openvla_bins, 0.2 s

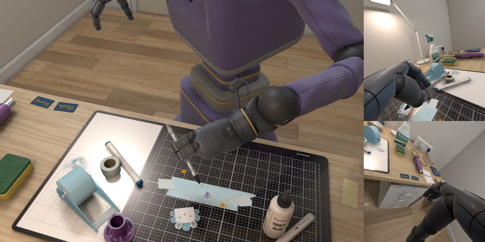R -198 -294 939, 0 72 69, -88 33 -34, 83, tips 17 -11 104, 26 92 107, 7 92 107. L 4 61 647, -55 46 70, 69 -22 69, 3, tips 17 -30 105, 26 -49 106, 7 -49 106. Camera 1338, 0 -72 -69

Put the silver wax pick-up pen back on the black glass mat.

128 128 128 128 128 128 255 128 128 128 128 128 128 128 128 128 133 124 137 115 152 130 0 128 128 128 128 128 128 128 128 128
